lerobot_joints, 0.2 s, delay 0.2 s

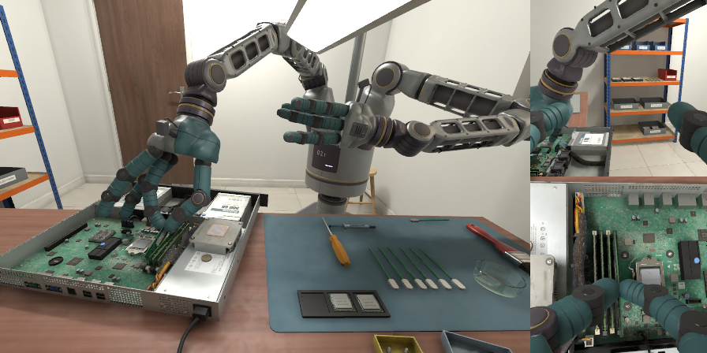R joints -24 79 -29 44 20 35 61, 1052 105 74, 47 19 -86, 53 -84 10, 0, tips 0 -13 232, 37 124 232, 0 12 234, -37 124 232. L joints 85 83 75 119 21 23 -39, 693 147 295, 57 -80 16, -81 -58 1, 117, tips 0 74 232, 37 -164 207, 0 -71 234, -37 -164 206. Torso joints 33. Camera 1247 565 358, -70 -62 -36, -68 73 4
{"right_j1.pos": -23.7, "right_j2.pos": 79.0, "right_j3.pos": -29.3, "right_j4.pos": 43.7, "right_j5.pos": 20.3, "right_j6.pos": 35.3, "right_j7.pos": 61.1, "right_grip.pos": 0, "right_thumb_x.pos": 0.0, "right_thumb_y.pos": -13.5, "right_thumb_z.pos": 231.6, "right_index_x.pos": 36.8, "right_index_y.pos": 123.7, "right_index_z.pos": 232.0, "right_middle_x.pos": 0.0, "right_middle_y.pos": 11.8, "right_middle_z.pos": 233.9, "right_ring_x.pos": -36.8, "right_ring_y.pos": 124.0, "right_ring_z.pos": 231.9, "left_j1.pos": 84.8, "left_j2.pos": 83.1, "left_j3.pos": 74.5, "left_j4.pos": 119.2, "left_j5.pos": 21.5, "left_j6.pos": 22.7, "left_j7.pos": -38.6, "left_grip.pos": 58, "left_thumb_x.pos": 0.0, "left_thumb_y.pos": 73.8, "left_thumb_z.pos": 232.0, "left_index_x.pos": 36.8, "left_index_y.pos": -163.6, "left_index_z.pos": 207.1, "left_middle_x.pos": 0.0, "left_middle_y.pos": -71.3, "left_middle_z.pos": 234.4, "left_ring_x.pos": -36.8, "left_ring_y.pos": -164.2, "left_ring_z.pos": 206.4, "t1.pos": 32.7}

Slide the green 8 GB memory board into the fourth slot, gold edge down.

{"right_j1.pos": -23.5, "right_j2.pos": 79.1, "right_j3.pos": -29.2, "right_j4.pos": 43.7, "right_j5.pos": 20.3, "right_j6.pos": 35.1, "right_j7.pos": 60.9, "right_grip.pos": 0, "right_thumb_x.pos": 0.0, "right_thumb_y.pos": 1.4, "right_thumb_z.pos": 225.2, "right_index_x.pos": 36.9, "right_index_y.pos": 124.1, "right_index_z.pos": 231.7, "right_middle_x.pos": 0.0, "right_middle_y.pos": -10.1, "right_middle_z.pos": 223.0, "right_ring_x.pos": -36.9, "right_ring_y.pos": 124.1, "right_ring_z.pos": 231.8, "left_j1.pos": 84.8, "left_j2.pos": 83.1, "left_j3.pos": 74.5, "left_j4.pos": 119.2, "left_j5.pos": 21.5, "left_j6.pos": 22.7, "left_j7.pos": -38.6, "left_grip.pos": 58, "left_thumb_x.pos": 0.0, "left_thumb_y.pos": 74.3, "left_thumb_z.pos": 232.0, "left_index_x.pos": 36.9, "left_index_y.pos": -163.5, "left_index_z.pos": 207.3, "left_middle_x.pos": 0.0, "left_middle_y.pos": -71.2, "left_middle_z.pos": 234.4, "left_ring_x.pos": -36.9, "left_ring_y.pos": -164.3, "left_ring_z.pos": 206.3, "t1.pos": 32.7}
